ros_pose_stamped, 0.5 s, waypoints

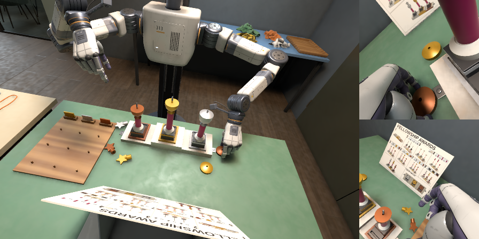R 566 -130 1092, -13 32 -94, 95 32 -3, 43, tips 15 7 125, 15 87 125, 6 44 74, -10 40 66, -22 39 59. L 563 356 794, 0 0 -100, -100 0 0, 32, tips 15 -14 124, 15 -80 125, 6 -44 74, -10 -40 66, -21 -39 59. Base. Camera 1067 155 1417, -72 -2 -69, -14 98 12
right_pose: {position: {x: 0.5664, y: -0.1301, z: 1.0919}, orientation: {x: -0.578, y: -0.797, z: -0.091, w: 0.150}}
right_gripper: {position: 0.0434}
right_thumb: {thumb_x: 0.0154, thumb_y: 0.0068, thumb_z: 0.1246}
right_index: {index_x: 0.0149, index_y: 0.0867, index_z: 0.1255}
right_middle: {middle_x: 0.0064, middle_y: 0.0438, middle_z: 0.0741}
right_ring: {ring_x: -0.0098, ring_y: 0.0399, ring_z: 0.0658}
right_little: {little_x: -0.0217, little_y: 0.0392, little_z: 0.0592}
left_pose: {position: {x: 0.5626, y: 0.3562, z: 0.7944}, orientation: {x: -0.708, y: 0.707, z: 0.000, w: 0.002}}
left_gripper: {position: 0.0325}
left_thumb: {thumb_x: 0.0150, thumb_y: -0.0144, thumb_z: 0.1243}
left_index: {index_x: 0.0147, index_y: -0.0801, index_z: 0.1253}
left_middle: {middle_x: 0.0062, middle_y: -0.0436, middle_z: 0.0736}
left_ring: {ring_x: -0.0099, ring_y: -0.0403, ring_z: 0.0659}
left_little: {little_x: -0.0212, little_y: -0.0389, little_z: 0.0594}
base: {forward: 0.0000, left: 0.0000, turn_left: 0.000}

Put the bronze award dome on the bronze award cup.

right_pose: {position: {x: 0.5670, y: -0.1298, z: 1.0917}, orientation: {x: -0.578, y: -0.797, z: -0.090, w: 0.150}}
right_gripper: {position: 0.0435}
right_thumb: {thumb_x: 0.0154, thumb_y: 0.0069, thumb_z: 0.1246}
right_index: {index_x: 0.0149, index_y: 0.0866, index_z: 0.1255}
right_middle: {middle_x: 0.0057, middle_y: 0.0438, middle_z: 0.0739}
right_ring: {ring_x: -0.0098, ring_y: 0.0400, ring_z: 0.0659}
right_little: {little_x: -0.0215, little_y: 0.0392, little_z: 0.0592}
left_pose: {position: {x: 0.5624, y: 0.3565, z: 0.8399}, orientation: {x: -0.707, y: 0.707, z: 0.002, w: -0.001}}
left_gripper: {position: 0.0165}
left_thumb: {thumb_x: 0.0162, thumb_y: -0.0272, thumb_z: 0.1232}
left_index: {index_x: 0.0163, index_y: -0.0662, index_z: 0.1242}
left_middle: {middle_x: 0.0063, middle_y: -0.0437, middle_z: 0.0682}
left_ring: {ring_x: -0.0098, ring_y: -0.0402, ring_z: 0.0607}
left_little: {little_x: -0.0200, little_y: -0.0390, little_z: 0.0551}
base: {forward: 0.0000, left: 0.0001, turn_left: 0.000}
